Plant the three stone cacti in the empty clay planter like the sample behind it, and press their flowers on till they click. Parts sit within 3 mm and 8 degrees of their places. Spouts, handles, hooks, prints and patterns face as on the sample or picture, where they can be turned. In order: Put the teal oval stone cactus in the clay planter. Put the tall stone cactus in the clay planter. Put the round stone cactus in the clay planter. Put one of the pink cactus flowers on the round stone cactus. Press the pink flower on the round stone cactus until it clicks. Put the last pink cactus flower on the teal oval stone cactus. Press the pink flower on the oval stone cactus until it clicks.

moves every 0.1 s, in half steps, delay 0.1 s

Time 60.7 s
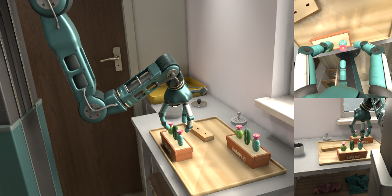C520 R517616487501600500452500412071t500456652i537521653m461522653e448584466

R500436500
R500440500
R500450502
R500468502
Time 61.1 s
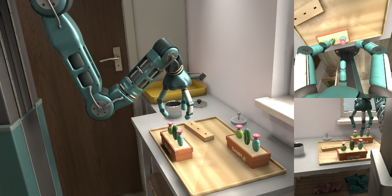C520 R517603487501600500452500412075t500454653i540523653m460523653e453583466

R500484500
hold
hold
R500500500
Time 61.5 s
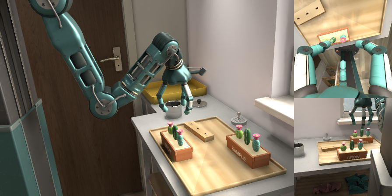C520 R517600487500600500452500412075t500454653i540523653m460523653e456582467

hold
hold
hold
hold
